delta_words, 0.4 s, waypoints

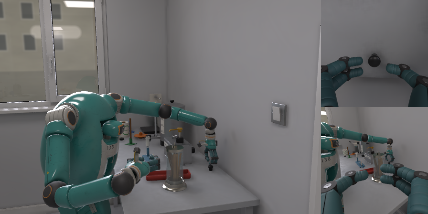R -56 360 1057, 29 -1 96, 96 0 -29, 21, tips 0 -20 129, 12 18 131, -12 18 130. L 282 568 1577, 0 100 0, -23 0 97, 42, tips 0 30 129, 12 -29 131, -12 -29 130. Base. Camera 614, 0 15 99, 100 2 0

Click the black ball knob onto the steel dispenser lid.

R right 0 close 1t500500500i500500500m500500500 L right 4 down 22 close 1t500497500i500502500m500502500 B500500500
